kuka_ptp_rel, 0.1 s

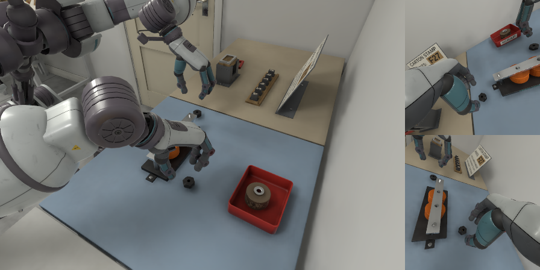R joints 118 44 -68 96 92 -70 -10, 805 -106 942, 0 1 -100, 50 87 1, 44, tips 22 26 154, 33 90 155, 9 90 155. L joints 143 57 -95 130 67 -87 83, 663 180 955, 0 0 -100, -98 -17 0, 45, tips 21 -25 153, 34 -91 154, 9 -90 154. Torso joints 271. Base. Camera 1019 -399 1373, -36 65 -67, 87 49 0

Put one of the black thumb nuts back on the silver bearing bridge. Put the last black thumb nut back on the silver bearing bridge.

R: PTP_REL {A1 -0.46, A2 0.02, A3 -0.08, A4 0.11, A5 -0.35, A6 0.34, A7 -0.05}
L: PTP_REL {A1 -1.24, A2 0.65, A3 -0.30, A4 0.54, A5 -1.58, A6 0.78, A7 0.66}
L: GRIP(44.8)
